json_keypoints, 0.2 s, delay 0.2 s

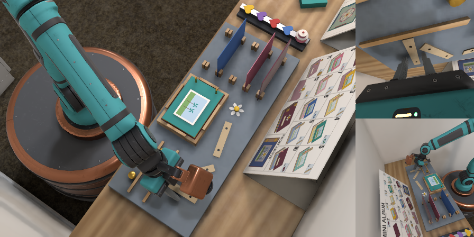R 492 -341 43, 46 -20 -87, 39 92 0, 36. Base. Camera 584 -568 1140, -11 36 -93, 98 17 -5
{"arm": {"points": [436.3, -317.4, 146.9, 480.6, -367.1, 43.2, 502.5, -315.7, 43.0]}, "base": [0.0, 0.0, 0.000]}

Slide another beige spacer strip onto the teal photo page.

{"arm": {"points": [435.0, -317.9, 146.7, 486.9, -350.6, 43.1, 494.8, -332.2, 43.1]}, "base": [0.0, -0.1, 0.000]}
